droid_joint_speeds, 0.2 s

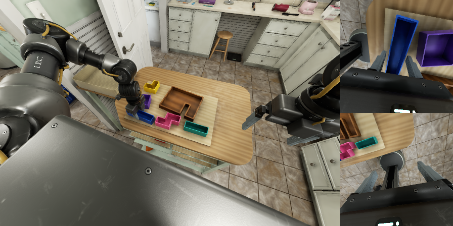R joints 125 31 -90 142 -76 32 -155, 342 -181 327, 0 0 -100, 0 -100 0, 110. L joints 95 51 -123 126 -64 -14 70, 387 334 53, 1 0 -100, 100 -3 1, 55. Torso joints 811. Base. Head 23 57. Camera 114 27 633, 50 21 -84, 39 -92 0

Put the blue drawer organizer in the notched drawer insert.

[0.00, 0.00, 0.00, 0.01, 0.00, 0.00, 0.00, 0.00, 0.00, 0.00, 0.00, 0.01, 0.00, -0.01, 0.01, 0.53, 0.000, 0.000, 0.000, 0.00, 0.00, 0.00]
